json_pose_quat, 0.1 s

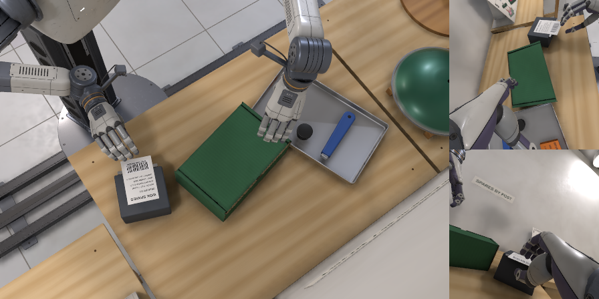R 315 -175 84, 83 -19 -53, 43 -38 82, 30, tips 15 25 125, 21 70 125, 4 69 125, -12 70 122, -27 72 109. L 547 95 185, -21 38 -90, -22 88 42, 96, tips 15 37 106, 21 -130 107, 4 -130 108, -13 -131 105, -31 -125 83. Base. Camera 701 -423 1238, -16 31 -94, 82 57 5
{"right": {"position": [0.315, -0.175, 0.084], "rotation": [0.334, 0.752, 0.445, 0.353], "gripper": 0.030, "thumb": [0.015, 0.025, 0.125], "index": [0.021, 0.070, 0.125], "middle": [0.004, 0.069, 0.125], "ring": [-0.012, 0.070, 0.122], "little": [-0.027, 0.072, 0.109]}, "left": {"position": [0.547, 0.095, 0.185], "rotation": [0.080, 0.132, -0.966, -0.209], "gripper": 0.096, "thumb": [0.015, 0.037, 0.106], "index": [0.021, -0.130, 0.107], "middle": [0.004, -0.130, 0.108], "ring": [-0.013, -0.131, 0.105], "little": [-0.031, -0.125, 0.083]}, "base": [0.000, 0.000, 0.000]}

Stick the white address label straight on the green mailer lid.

{"right": {"position": [0.330, -0.187, 0.084], "gripper": 0.021, "thumb": [0.015, 0.029, 0.125], "index": [0.021, 0.067, 0.125], "middle": [0.004, 0.064, 0.125], "ring": [-0.012, 0.064, 0.122], "little": [-0.027, 0.067, 0.109]}, "left": {"thumb": [0.015, 0.036, 0.106], "index": [0.021, -0.130, 0.106]}}
